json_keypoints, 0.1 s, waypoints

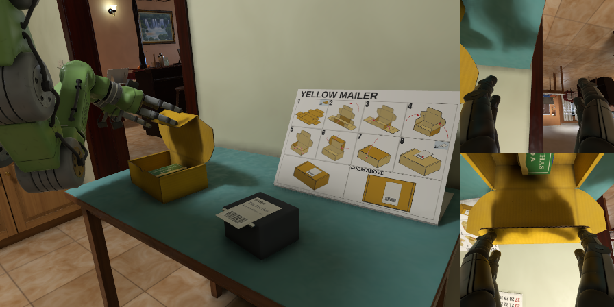R 501 46 227, 86 -12 -50, 13 99 -1, 126, tips 19 -74 147, 18 74 147, -18 74 146, -18 -74 147. L 548 309 177, 77 17 -61, -21 98 0, 126, tips 18 74 147, 18 -74 147, -18 -74 147, -18 74 147. Base. Camera -49 -793 388, 67 68 -29, 70 -71 -8
{"right": {"points": [397.9, 60.0, 286.2, 491.6, -26.4, 227.0, 510.7, 118.4, 226.3], "thumb": [19.0, -74.0, 146.5], "index": [18.4, 74.4, 146.7], "middle": [-18.4, 74.2, 146.3], "ring": [-18.4, -74.3, 146.8]}, "left": {"points": [455.4, 289.1, 250.4, 532.4, 380.7, 176.8, 563.6, 238.0, 176.8], "thumb": [18.3, 74.5, 147.0], "index": [18.4, -74.2, 146.9], "middle": [-18.4, -73.8, 147.0], "ring": [-18.4, 73.9, 146.7]}, "base": [0.0, 0.0, 0.000]}

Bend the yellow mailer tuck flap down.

{"right": {"points": [392.0, 59.2, 311.4, 487.3, -27.3, 255.2, 506.6, 117.5, 254.9], "thumb": [18.0, -72.8, 146.7], "index": [18.4, 74.4, 146.2], "middle": [-18.4, 74.3, 146.7]}, "left": {"points": [455.3, 289.2, 250.3, 532.2, 380.9, 176.7, 563.5, 238.1, 176.7], "thumb": [18.3, 73.9, 146.9], "index": [18.4, -73.9, 147.1], "middle": [-18.4, -73.7, 147.1], "ring": [-18.4, 73.6, 146.9]}, "base": [0.4, -0.3, 0.000]}
